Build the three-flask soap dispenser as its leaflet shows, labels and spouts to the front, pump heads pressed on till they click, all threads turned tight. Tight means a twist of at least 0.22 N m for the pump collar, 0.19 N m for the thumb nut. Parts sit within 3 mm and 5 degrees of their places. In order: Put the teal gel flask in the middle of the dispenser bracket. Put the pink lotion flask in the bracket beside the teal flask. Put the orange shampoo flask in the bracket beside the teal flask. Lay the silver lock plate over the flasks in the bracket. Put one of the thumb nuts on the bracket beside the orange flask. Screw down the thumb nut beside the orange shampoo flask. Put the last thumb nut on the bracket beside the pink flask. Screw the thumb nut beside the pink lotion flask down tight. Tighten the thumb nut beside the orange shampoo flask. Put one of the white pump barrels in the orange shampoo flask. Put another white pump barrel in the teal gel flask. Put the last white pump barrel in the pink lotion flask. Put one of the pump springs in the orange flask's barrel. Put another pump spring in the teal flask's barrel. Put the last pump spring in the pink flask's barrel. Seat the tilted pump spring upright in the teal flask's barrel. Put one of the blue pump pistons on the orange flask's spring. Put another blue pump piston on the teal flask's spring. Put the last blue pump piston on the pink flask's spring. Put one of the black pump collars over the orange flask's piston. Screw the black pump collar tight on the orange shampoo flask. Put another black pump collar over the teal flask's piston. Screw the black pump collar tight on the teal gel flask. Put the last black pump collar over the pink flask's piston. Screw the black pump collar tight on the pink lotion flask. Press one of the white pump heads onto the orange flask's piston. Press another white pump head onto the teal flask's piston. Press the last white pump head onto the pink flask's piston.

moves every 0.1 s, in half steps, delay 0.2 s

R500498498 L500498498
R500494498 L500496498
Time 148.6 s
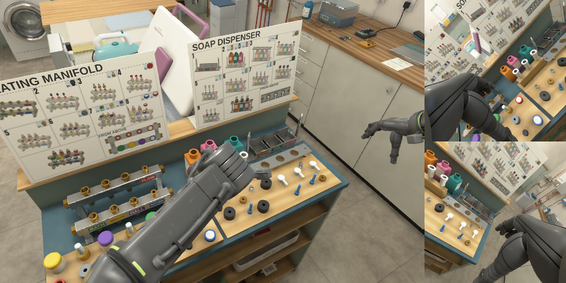C544 R614628377500600500467500594081t513490603i518589604m503590605r489590602l476588586e682576309 L501625341500600500533500406081t513510603i518411604m503410605r489410602l476412586e468580254

R500484498e498484502 L500484498e500486502
R502468498e498468502 L501468496e500468502
R501450496e498452500 L501450496e500452502
R501438496e498446500 L501438496e502446502
R499436496e498446500 L500436498e502446502
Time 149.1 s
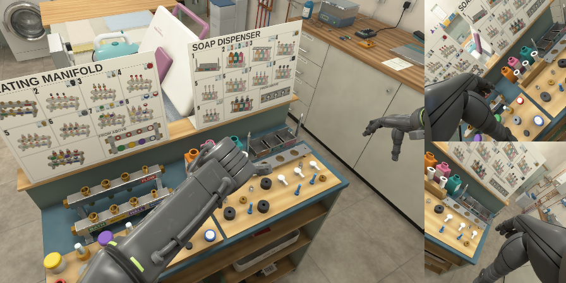C544 R614624378500600500467500594081t513490603i518589604m503590605r489590602l476588586e681574309 L501621342500600500533500406081t513510603i518411604m503410605r489410602l476412586e468578254

R500442498e498448502 L500442498e500448502
R500446498e498448502 L500446498e500448502
R500448498e498448502 L500448498e500448502
R502448498e498448500 L500448498e500448502
R502450498e498448500 L500450498e500450502
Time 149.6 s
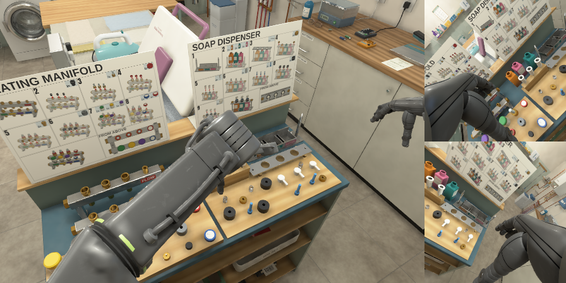C544 R614611377500600500467500594081t513490603i518589604m503590605r489590602l476588586e681562309 L501608341500600500533500406081t513510603i518411604m503410605r489410602l476412586e468566254

R502450498e498450502 L500450498e500452502
R500452498e498450502 L500452498e500452502
R500460498e499452504 L502460498e498454502
R499474496e499464504 L501474496e498466502
hold
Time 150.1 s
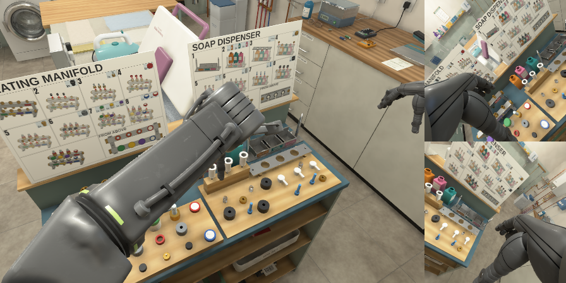C544 R614600377500600500467500594081t513490603i518589604m503590605r489590602l476588586e681551309 L501597342500600500533500406081t513510603i518411604m503410605r489410602l476412586e468555254

hold
L500498498
hold
hold
hold
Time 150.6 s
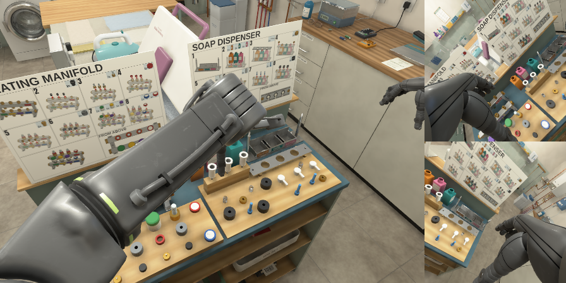C544 R614598377500600500467500594081t513490603i518589604m503590605r489590602l476588586e682547309 L501595341500600500533500406081t513510603i518411604m503410605r489410602l476412586e468551254

hold
Ri501500500r500491501l500498501
Rm501500500r500464495l502480506
Ri502500500m502500500r502446473l505455497
Rr502457456l506449473
Rl503468461
Rl502490471
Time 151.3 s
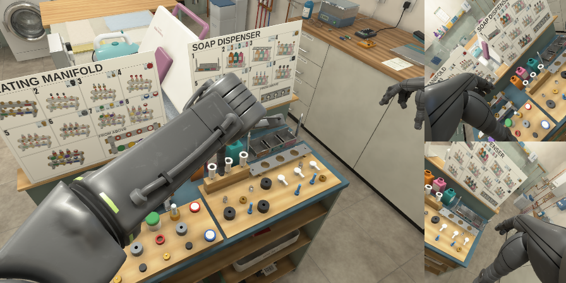C544 R614598377500600500467500594081t513490603i520589604m505590605r491536577l481543582e682547309 L501595342500600500533500406081t513510603i518411604m503410605r489410602l476412586e468551254

Rl500500486
Rr500500496
R504498499r500500498l500500498
R516496501502502502500r500500498l500500499
R537496506503508504500r500500499
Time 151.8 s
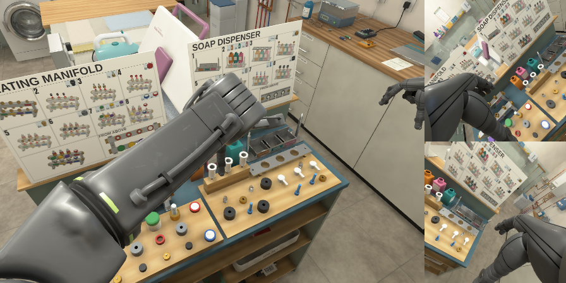C544 R614598377500600500467500594081t513489603i520589604m505590605r491533558l482532551e682547309 L501595342500600500533500406081t513510603i518411604m503410605r489410602l476412586e468551254

R562498510503512506500e533524479
R587504515503516508500e546536470
R603512514502518510500r500501499e555552465
R609528513500518512500e561574466
R603546510498516514500e560594470
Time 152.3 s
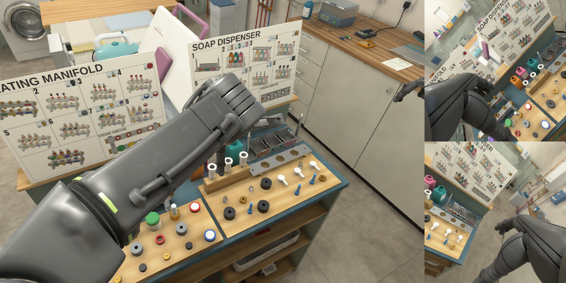C544 R625598380496600502474497597081t513489603i520589604m505590605r491533556l482533550e688551306 L501595341500600500533500406081t513510603i518411604m503410605r489410602l476412586e468551254

R584568507495512517500e554614481
R552588506491504520500e540630500
R507602509489496520500e524638521
R459608511491484518500
R411602512492476515500e476642569
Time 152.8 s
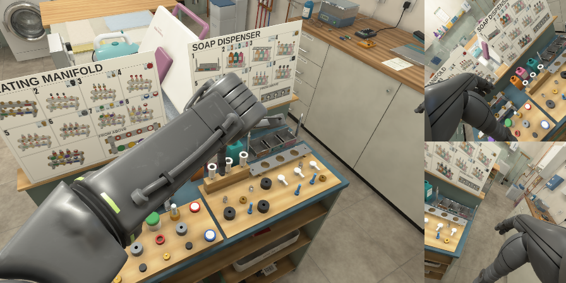C544 R643611382482598499483498598081t513489603i520589604m505590605r491534555l482533550e701573300 L501595341500600500533500406081t513510603i518411604m503410605r489410602l476412586e468551255

R368590511494466511500e455620586
R335568508497458505500e433590602
R318546501504452497500e414558611
R316526491509450491500e406530608
R327512483514452486500e404506598
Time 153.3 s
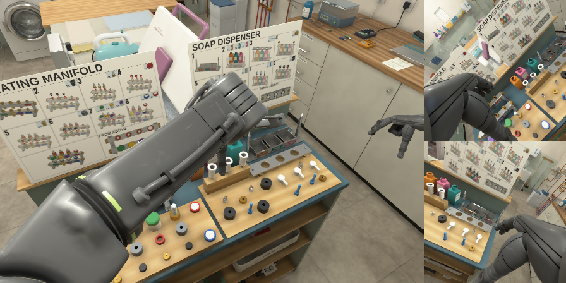C544 R619632385474596488461501592081t513489603i520589604m505590605r491534555l482533550e695600314 L501595342500600500533500406081t513510603i518411604m503410605r489410602l476412586e468551255

R347502478517456481500e405482588
R373496476521460478500e412472573
R400492479521466478500e426466556
R425490484518474483500e438468542
R449492488514482488500e452470530
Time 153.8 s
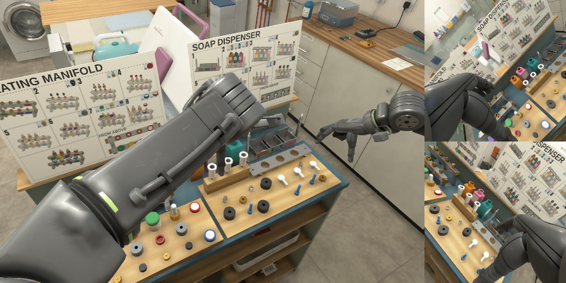C544 R585635382491599493432500573081t513489603i520589604m505590605r491534555l482533550e675602335 L501595342500600500533500406081t513510603i518411604m503410605r489410602l476412586e468550254

R470494493509488493500
hold
R497498496
R502498498500500500500
hold
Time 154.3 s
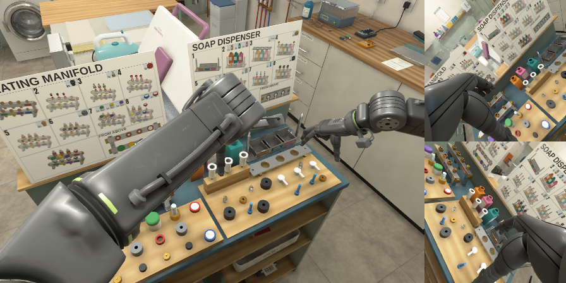C544 R576634381500600500424500565081t513489603i520589604m505590605r491534555l482533550e666596341 L501595341500600500533500406081t513510603i518411604m503410605r489410602l476412586e468551254

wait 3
R501498496
hold
R501498496
hold
hold
B501500500
B507502503
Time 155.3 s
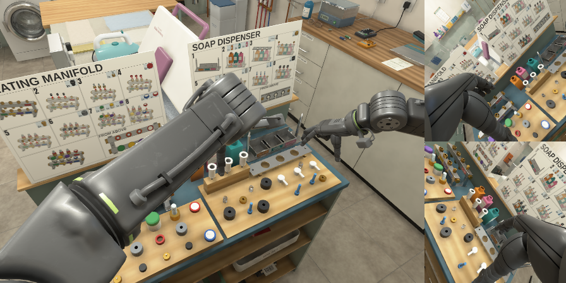C544 R577633380500600500424500565081t513489603i520589604m505590605r491534555l482533550e666596341 L501595341500600500533500406081t513510603i518411604m503410605r489410602l476412586e468551254

B517505507
B527509511
B537512515
R492502503 B544514518
B548515520
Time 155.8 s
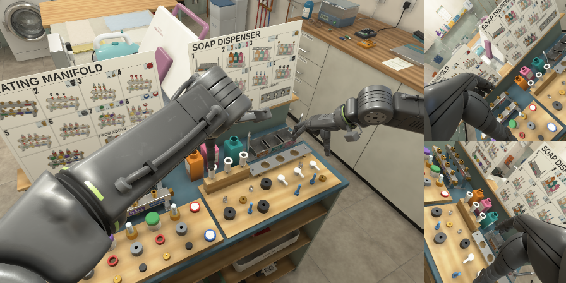C544 R569633387500600500423500563081t513489603i520589604m505590605r491534555l482533550e659596349 L494595346500600500535500406081t513510603i518411604m503410605r489410602l476412586e464551258

B549516520
B547516520
B542514518
B535511515
B527508511
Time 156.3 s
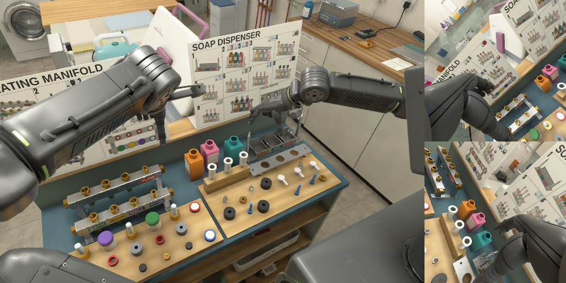C544 R538634408500600500418500557081t513489603i520589604m505590605r491534555l482533550e631596378 L467596362500600500543500410081t513510603i518411604m503410605r489410602l476412586e443551271

B516505506
hold
hold
hold
hold
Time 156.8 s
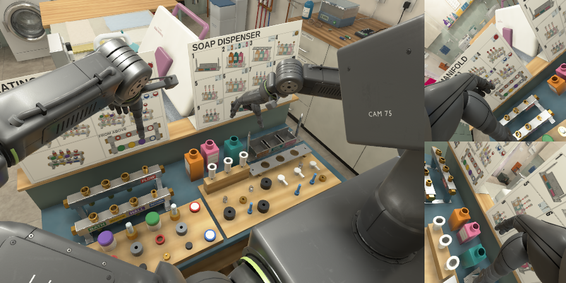C544 R530633413500600500417500555081t513489603i520589604m505590605r491534555l482533550e623596385 L460595365500600500545500411081t513510603i518411604m503410605r489410602l476412586e438551274

hold
hold
hold
hold
hold
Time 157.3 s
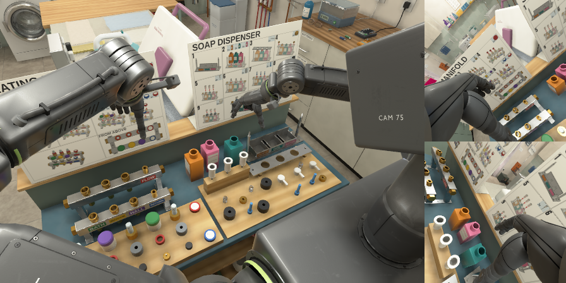C544 R529634413500600500417500555081t513489603i520589604m505590605r491534555l482533550e623596386 L459596366500600500545500411081t513510603i518411604m503410605r489410602l476412586e438551275

hold
hold
hold
R497510507t500504501i500493501m500496500 L491508481
R492522513t500510501i500487501m500490500 L480518461
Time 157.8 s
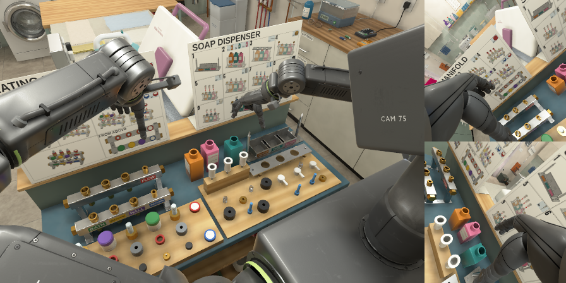C544 R530633413500600500417500555081t513489603i520589604m505590605r491534555l482533550e623596386 L460595365500600500545500411081t513510603i518411604m503410605r489410602l476412586e438551274

R486540525t500511501i500486501m500488500 L463530435
R481552533t500513500i500489500m500488500 L453538418
R476562542t500512500i500491500m500488500 L445544409
R475566546t500505500i500496500m500495500 L443548408
R477568544t500506500i500497500m500495500 L445548406
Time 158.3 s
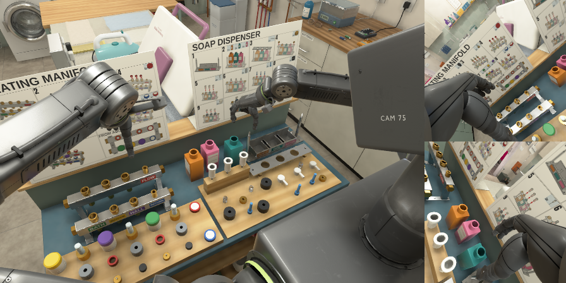C544 R527641418500600499416500555058t513504605i520572606m505575605r491534555l482533550e620599386 L453601354500600501545501411081t513510603i518411604m503410605r489410602l476412586e434558265

R482568537t500505500i500498500l501500499 L445548406
R488564526t501519498i499491499m500491499r500500498l501501498 L447546407
R493558517t500502500i500498500m500498500r500499500l501500500 L450544413
R497546509t500497500i500502500 L460536427
R501536504r500500501l500500501e490514500 L471526446e519558454
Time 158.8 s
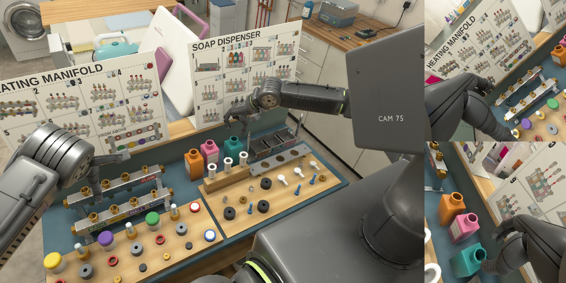C544 R522657427500600499416501555032t513519604i519563605m505565605r491534555l482533549e612607387 L439612332500600501544501410081t513510603i518411604m503410605r489410602l476412586e431587239

R502522502e492504501 L485514468
Rt500498500
hold
hold
hold
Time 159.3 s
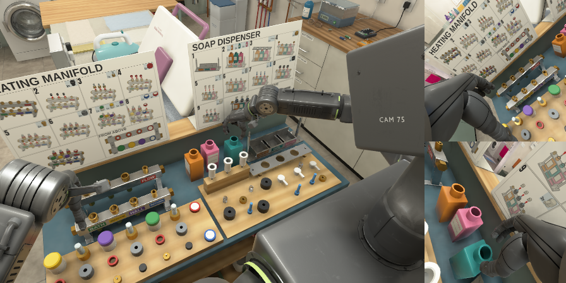C544 R522662428500600500417500555043t513511604i520568605m505567605r491534556l482533550e611609387 L435616325500600500545500410081t513510603i518411604m503410605r489410602l476412586e433596233

hold
hold
L504496497
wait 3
R502518498t500503500i500497500m500497500
R502534498t500505500i500495500m500495500
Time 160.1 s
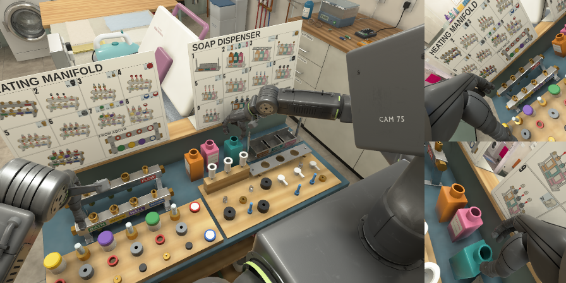C544 R522662428500600500417500555044t513511604i520568605m505567605r491534556l482533550e611608387 L435616325500600500545500411081t513510603i518411604m503410605r489410602l476412586e433595233

R502538498t500505500m500495500
R504530499t500505500i500495500m500495500
Rt500504500i500495500m500495500
Rt500504500i500495500m500495500
R502500498t500504500i500495500m500495500
